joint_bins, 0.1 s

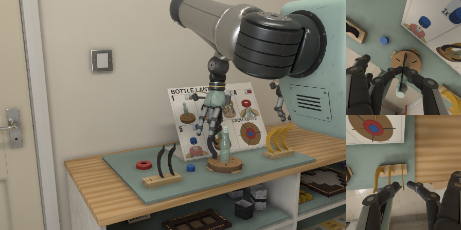R joints 122 45 -131 108 -70 15 -123, 508 -305 166, -2 -4 -100, 0 -100 4, 15, tips 0 -18 145, 23 101 131, 0 15 147, -23 101 131. L joints 109 0 -120 79 -71 26 -74, 547 16 145, -6 10 -99, 50 -86 -12, 0, tips 0 7 144, 23 -78 145, 0 -7 146, -23 -78 145. Torso joints 786. Base. Camera -399 685 458, 86 -46 -22, -47 -88 -1

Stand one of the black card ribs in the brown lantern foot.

128 128 128 128 128 128 128 30 128 128 128 128 128 128 128 128 128 128 128 128 128 127 128 127 128 128 128 0 128 128 128 128 128 128 128 128 128 128 128 128 128 128 128 128
